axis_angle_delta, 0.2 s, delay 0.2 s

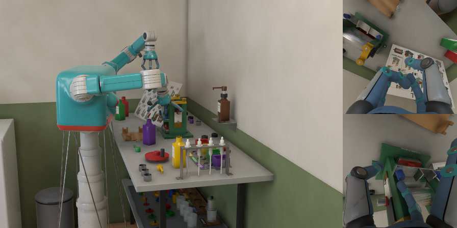R 411 107 144, 12 41 -91, 17 89 42, 36, tips 0 -48 124, 99 0 106, 0 1 119, -98 0 107. L 308 348 345, -1 0 -100, -100 -9 1, 33, tips 0 22 123, -15 0 95, 0 -24 123, -29 0 123. Base. Camera 512 -2303 646, -3 98 -21, 100 3 0

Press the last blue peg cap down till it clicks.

right position: 0.1 1.0 -0.6; rotation: 0.92 -0.01 -0.38 10.7; gripper: 3.6; thumb: 0.0 0.0 0.0; index: 0.0 0.0 0.0; middle: 0.0 -0.1 0.0; ring: 0.0 0.0 -0.1
left position: 0.0 0.0 0.0; gripper: 3.2; thumb: 0.0 0.0 0.0; index: 0.0 0.0 0.0; middle: 0.0 0.0 0.0; ring: 0.0 0.0 0.0
base: 0.0 0.0 0.0
